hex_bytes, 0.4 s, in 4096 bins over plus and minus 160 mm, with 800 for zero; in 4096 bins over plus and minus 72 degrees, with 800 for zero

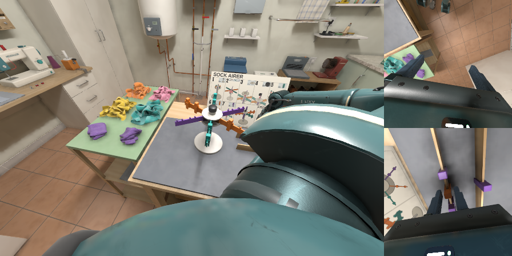R 352 482 452, 0 100 0, -21 0 -98, 29. L -409 38 31, 0 100 0, -74 0 -67, 110. Base. Head -42 44. Camera 545, 0 69 72, 100 0 0

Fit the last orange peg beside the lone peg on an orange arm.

8027FF805800800800FFF800800800800800800000800800800800800
